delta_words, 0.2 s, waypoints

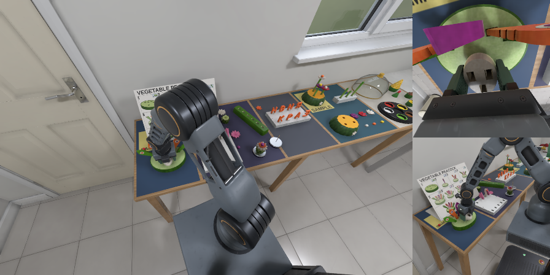R -190 672 404, -4 99 14, 97 0 26, 55. Base. Head -24 52. Camera 1496, 0 78 62, 100 0 0

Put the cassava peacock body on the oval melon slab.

R right 1 down 5 tipaway 0 close 3 B500500500 E501500
